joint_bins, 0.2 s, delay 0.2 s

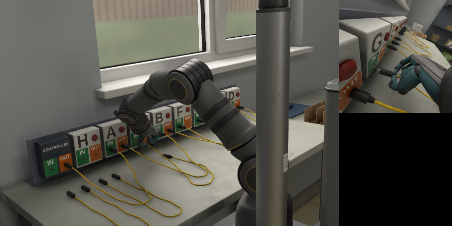R joints -26 34 -29 89 -33 50 128, 585 -85 44, 41 -5 -91, -12 -99 0, 0, tips 14 30 90, 17 44 92, 6 37 54. Torso joints 449. Base. Camera -392 691 487, 71 -65 -25, -68 -73 -6

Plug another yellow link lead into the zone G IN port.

128 128 128 128 128 128 128 0 128 128 128 128 128 128 128 128 128 128 128 128 128
